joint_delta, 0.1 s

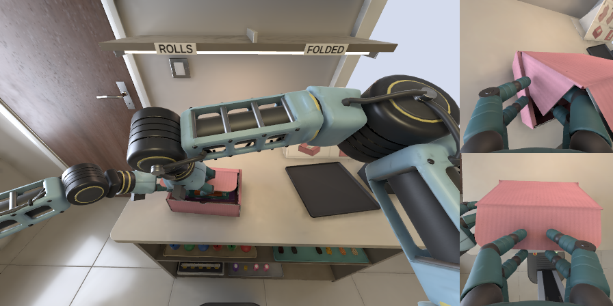R joints 114 1 -91 101 -88 90 13, 381 92 197, 38 -2 -93, -4 -100 0, 29, tips 19 -22 131, 19 23 131, -19 22 131, -19 -22 131. L joints 76 87 -85 134 76 -35 130, 462 198 112, 56 -50 -66, -33 -87 38, 21, tips 18 21 132, 19 -16 128, -19 -21 131, -19 18 132. Torso joints 616. Base. Head 0 41. Camera 137 2 524, 75 0 -66, 0 -100 0

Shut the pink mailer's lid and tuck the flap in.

R498500498498500499500501t500498500i500499500m500499500r500499500 L501500501502501497502551t500529496i500477502m500483500r500521499 B500500500 E501500
